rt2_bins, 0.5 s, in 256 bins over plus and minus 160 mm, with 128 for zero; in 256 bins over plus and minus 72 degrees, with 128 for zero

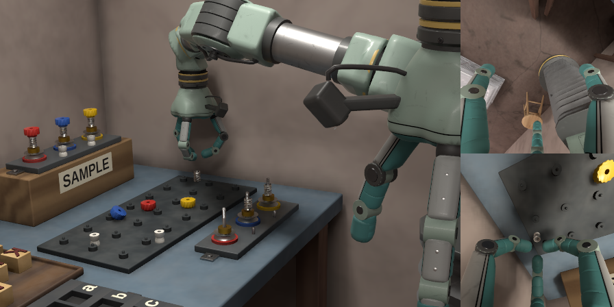R 79 -807 61, 0 0 -100, 89 -45 0, 20, tips 0 -18 133, 16 9 132, -16 9 133. L 444 87 258, 0 0 -100, 0 -100 0, 142, tips 0 82 147, 71 -41 147, -71 -41 147. Base. Camera 826 362 468, -56 -78 -28, -81 59 -2

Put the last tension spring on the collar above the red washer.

0 128 128 100 128 128 128 220 128 128 128 128 128 128 128 128 128 128 128 128 128 128 128 0 128 128 128 128 128 128 128 128 128 128 128 128
